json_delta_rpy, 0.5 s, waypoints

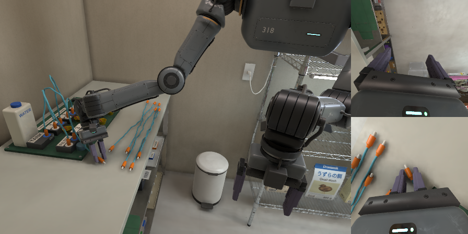R 350 -592 20, 23 36 -90, 84 -55 0, 22. L 534 -31 226, 0 0 -100, 0 100 0, 94. Base. Camera 905 -124 590, -84 -25 -48, -32 95 6

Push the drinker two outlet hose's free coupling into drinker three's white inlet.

{"right": {"position": {"x": -0.2, "y": -0.1, "z": 0.3}, "rotation": {"roll": -0.1, "pitch": 0.0, "yaw": -0.1}, "grip": 0.00}, "base": {"forward": 0.1, "left": 0.0, "turn_left": 0.0}}
